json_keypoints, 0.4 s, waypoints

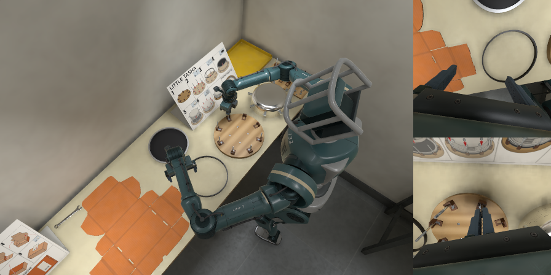R 500 -143 86, 1 0 -100, 6 -100 0, 5. L 481 308 165, -1 1 -100, -58 -82 0, 110. Base. Camera 68 611 1381, 30 -38 -88, -84 -53 -6
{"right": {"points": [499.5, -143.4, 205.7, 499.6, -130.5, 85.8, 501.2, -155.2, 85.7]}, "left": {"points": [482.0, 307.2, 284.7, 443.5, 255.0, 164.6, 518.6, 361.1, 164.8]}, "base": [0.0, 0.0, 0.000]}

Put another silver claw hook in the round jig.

{"right": {"points": [499.1, -144.3, 204.7, 498.7, -124.0, 84.8, 501.2, -163.6, 84.6]}, "left": {"points": [481.9, 307.1, 284.9, 443.3, 255.0, 164.8, 518.5, 361.1, 165.0]}, "base": [-0.1, -0.1, 0.000]}
